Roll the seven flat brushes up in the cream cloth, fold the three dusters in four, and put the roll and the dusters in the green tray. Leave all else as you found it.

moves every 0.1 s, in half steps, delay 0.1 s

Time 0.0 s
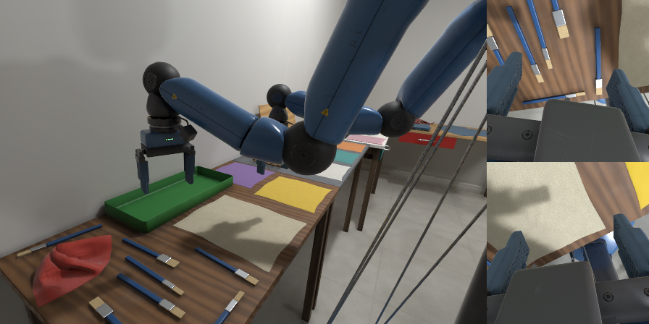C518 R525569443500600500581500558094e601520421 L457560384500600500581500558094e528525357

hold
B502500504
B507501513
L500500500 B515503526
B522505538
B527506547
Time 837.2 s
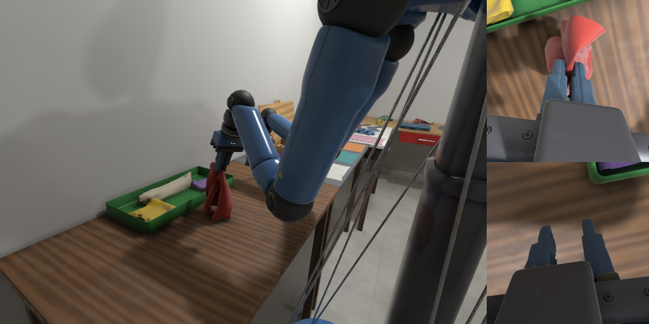C518 R510591510471591470416491554032e574554465 L481570444473594521583511554008e525557370

R500490500e500492500 L500490500e500492500
R500476500e500476500 L500476500e500476500
R500462500e500462500 L500462500e500462500
R502452499e500456500 L502452499e500456503
R502446499e498456501 L502446499e498456504
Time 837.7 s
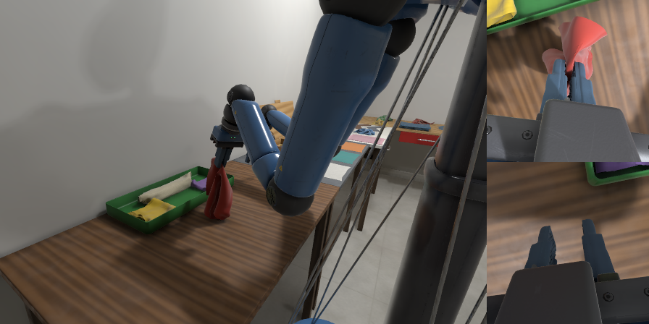C518 R510586510471591470416491554032e574549465 L481565444473594522583511554008e525552370

R500450500e498458501 L500450500e498458504
R500458500e498460501 L500458500e500460500
R500462500e500460500 L500462500e502460499
R500460500e500460500 L500460500e502460499
R500462500e500460500 L500460500e500460500
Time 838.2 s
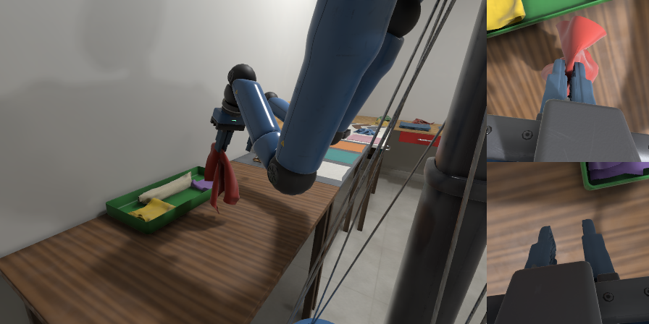C518 R510572510471591470416491554032e573535465 L481551444473594521583511554008e525538371

R500466500e502460499 L500466500e502462496
R500478500e502466499 L500478500e502468493
hold
hold
hold
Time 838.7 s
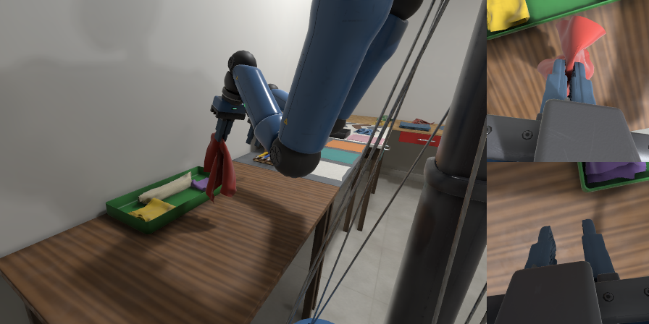C518 R510566510471591470416491554032e574529465 L481545444473594521583511554008e525532370

hold
hold
hold
hold
hold
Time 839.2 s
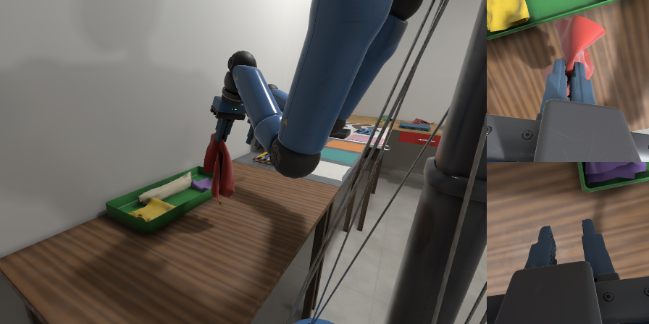C518 R510566510471591470416491554032e574529465 L481545444473594522583511554008e525532370

hold
hold
hold
hold
hold
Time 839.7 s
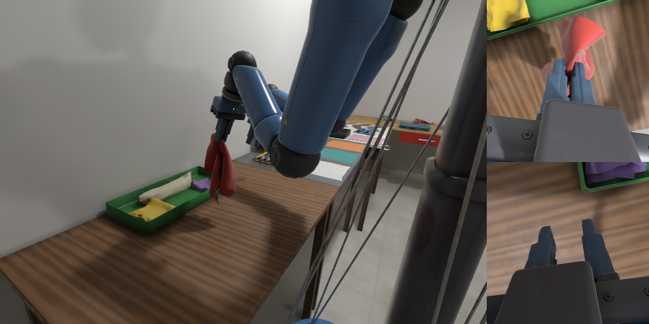C518 R510566510471591470416491554032e574529465 L481545444473594522583511554008e525532370

hold
hold
hold
hold
hold
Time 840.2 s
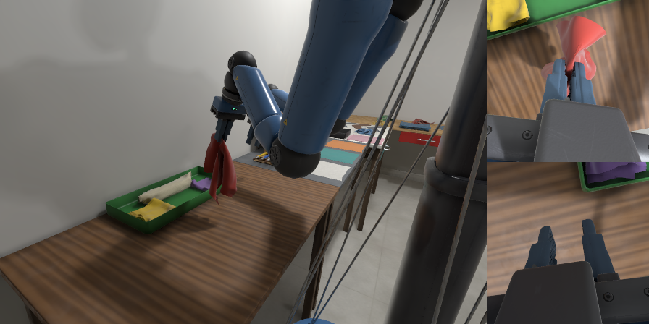C518 R510566510471591470416491554032e574529465 L481545444473594522583511554008e525532370

hold
hold
hold
hold
hold
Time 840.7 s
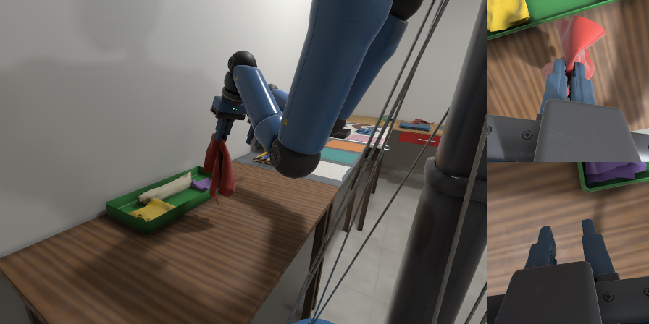C518 R510566510471591470416491554032e574529465 L481545444473594522583511554008e525532370

hold
hold
hold
hold
hold
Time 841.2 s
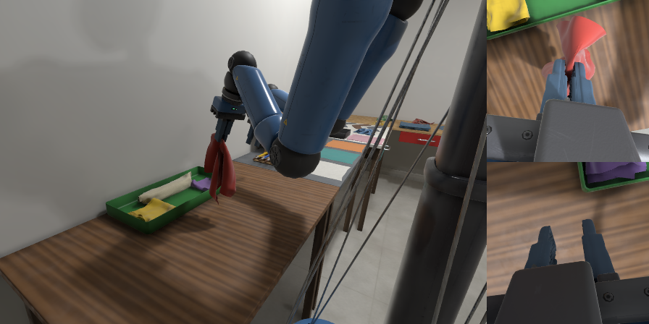C518 R510566510471591470416491554032e574529465 L481545444473594522583511554008e525532370

hold
hold
hold
hold
hold
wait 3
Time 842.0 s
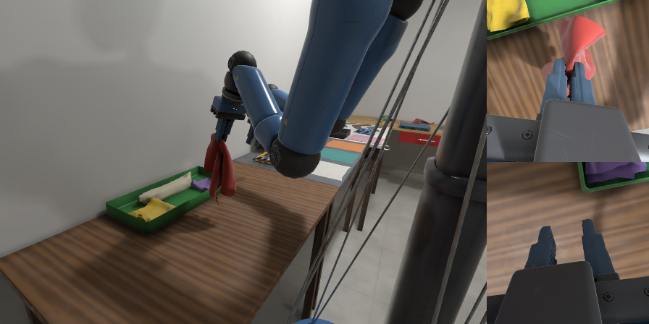C518 R510566510471591470416491554032e574529465 L481545444473594522583511554008e525532370

hold
hold
hold
R500500497500500500503 L499498488497510502500
R502500496 L498498477494518505500
R502502493498500501500 L494496462490524507500
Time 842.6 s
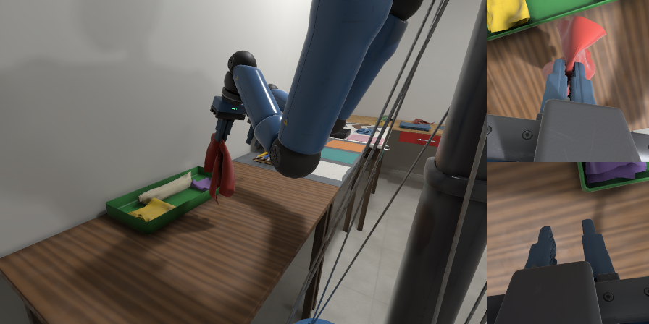C518 R510566510471591470416491554032e574529464 L481545442473594521586513550008e526533368

R504502492497500500505 L492494449490528507500
R507504490497500500500 L491494434489530508500
R508506487 L489496426489532508500
R506508485498500501500 L490496423489532508500
R508508484496500501503 L491494424489532508500
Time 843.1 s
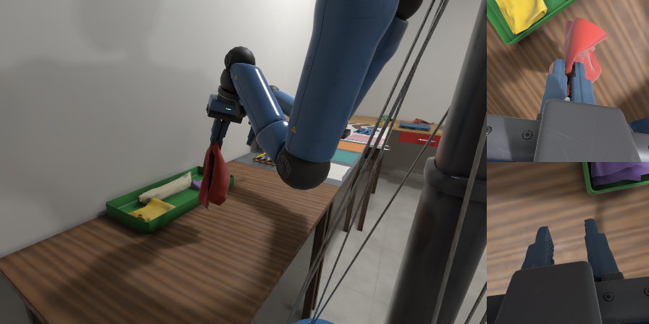C518 R512567507471590468416492554037e575530462 L478544426472594520595523522008e529535357

R510510483 L492496429486530508500
R510512480497498500500 L493498433486530508500
R512512479496498501500 L495500439489530506500
R512510479496500501503 L498500444491528504500
R512512479 L500502443491526504500
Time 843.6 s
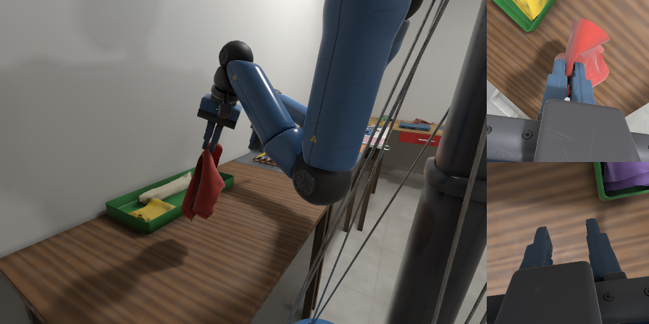C518 R514570502471589465416493554040e578531459 L476543409471594519595530494008e534536349

R512514476498500501500 L499502441491526504500
R514514475496500501500 L500504443490526503500
R514514475496500501503 L499504446490526503500
R514514475 L501504452492526503500
R514516475497500500500 L503506458492524503500
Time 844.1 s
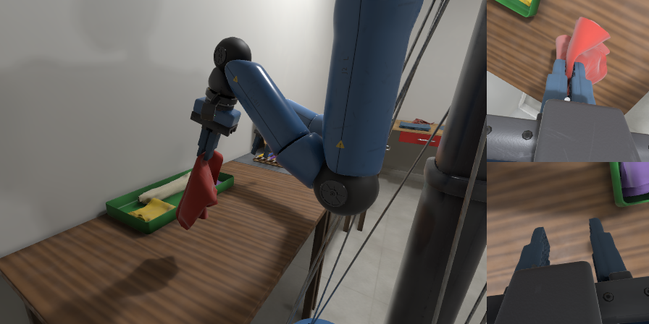C518 R518574495470588462416495554046e583534453 L476544392473595518588532465008e543536341

R514516475496500501500 L509508466491524504500
R514516472496500501503 L512506476492522503500
R514516472 L516510488492512496500
R514514475497500500500 L522516499491502492500
R514514475496500501500 L527524510493500490500
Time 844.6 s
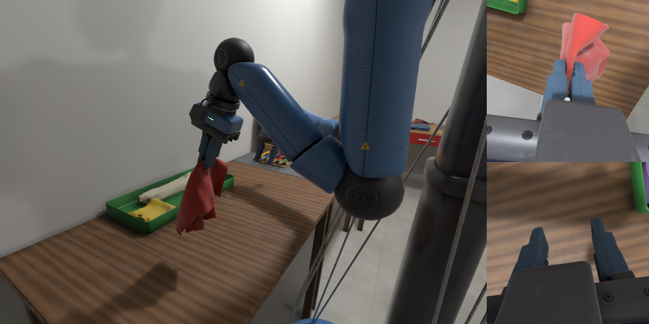C518 R521578488470587460416496554049e586535448 L479546385475596516580530448008e547535338

R512514476496500501503 L533530518494500489500
R512514476496498501500 L535532524494500489500
R514514475 L536532528496500491500
R513514478497500500500 L536532528496500491500
R512512479496500501503 L538530527496500491500
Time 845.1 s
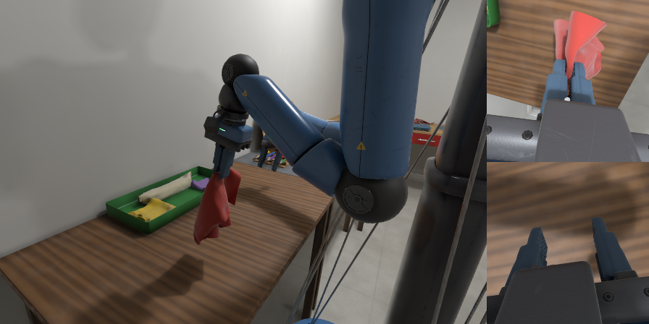C518 R524582482470585457416497554052e590536443 L488554390484598510582519447008e547535335

R512512479 L538526527496500491500
R510512480497500500500 L538524527496500491500
R510510483497500500500 L540524530497500492500
R508508484 L543526531497500492500
R508508484497500500500 L543526531497500492500
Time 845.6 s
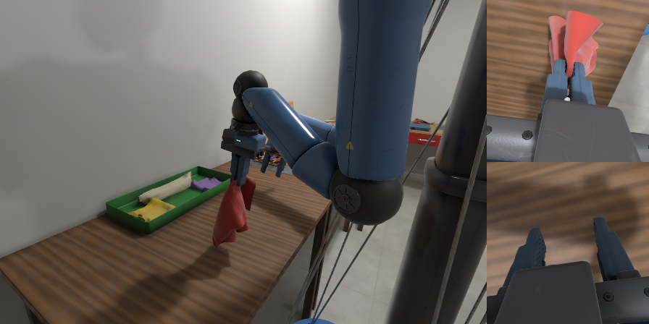C518 R527586476469584454416499554055e593536439 L498562398492600505584510446008e544535334

R508508487496500501504 L542524529495500494500
R506506491 L538520527495500494500
R504504492498500501505 L532516523497500492500
R502502493 L525512516498500494500
R502502496497500500500 L516508511499500496500
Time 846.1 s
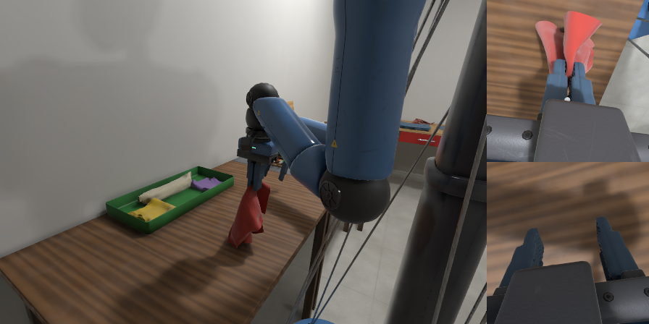C518 R529587473469582452416499554060e595536436 L509568405498600501584503446008e541536336

hold
L503500500
hold
hold
hold
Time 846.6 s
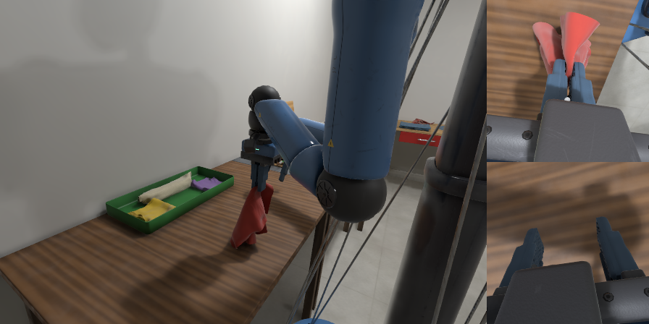C518 R529588472469582451416500554060e595536436 L511569407500600501584501446008e540536336

hold
hold
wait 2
L499504506499500498500
L498508514498500497500
L495512524496500495500
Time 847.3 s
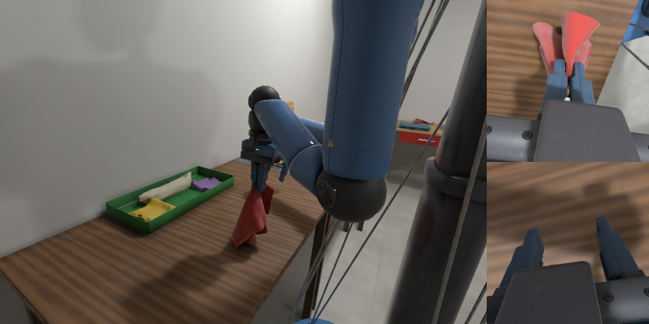C518 R529588472469582451416500554060e595536436 L511570407500600500584500446008e540536337

L494514529495500494500
L491516532496500495500
L490518533496500495500
L486516531498498494500
L482514529498498494500
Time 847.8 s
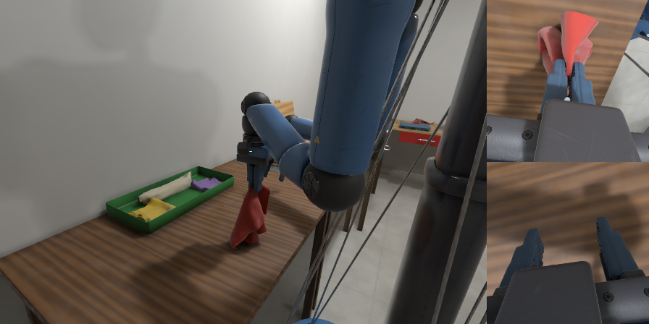C518 R529588472469582451416500554060e595536436 L509574415505600496584494446008e536536346

L477514530495500494500
L474516532495502494500
L474516532498500494500
L473518530498500494500
L472520529495500494500
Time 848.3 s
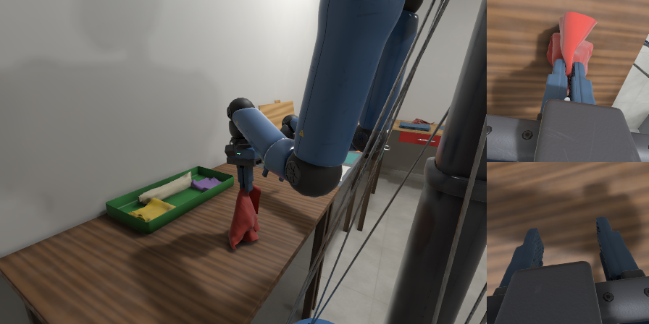C518 R529588472469582451416500554060e595536436 L503578424511599493583487446008e531535357

L472522529495500494500
L472526529495500494500
L473528528495500494500
L472528526497498492500
L474530522497500492500
